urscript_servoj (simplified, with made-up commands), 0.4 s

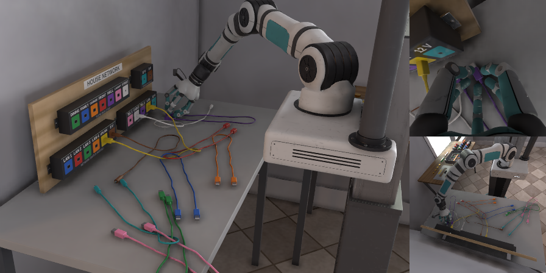R joints 47 74 56 48 43 84, 672 -460 25, 55 16 -82, -79 -22 -57, 30, tips 0 -23 147, 22 -7 146, 14 19 147, -14 18 147, -22 -7 147. Torso joints 731. Base. Camera -9 1155 707, 29 -86 -41, -94 -33 3
servoj([0.8131, 1.2840, 0.9776, 0.8341, 0.7562, 1.4639])
rq_move(206)
set_thumb([0.000, -0.023, 0.147])
set_index([0.022, -0.007, 0.146])
set_middle([0.014, 0.019, 0.147])
set_ring([-0.014, 0.018, 0.147])
set_little([-0.022, -0.007, 0.147])
set_torso([0.731])
set_base([0.000, 0.000, 0.0000])

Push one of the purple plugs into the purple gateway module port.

servoj([0.8157, 1.2887, 0.9766, 0.8378, 0.7540, 1.4577])
rq_move(218)
set_thumb([0.000, -0.018, 0.147])
set_index([0.018, -0.006, 0.147])
set_middle([0.011, 0.015, 0.147])
set_ring([-0.011, 0.015, 0.147])
set_little([-0.018, -0.006, 0.147])
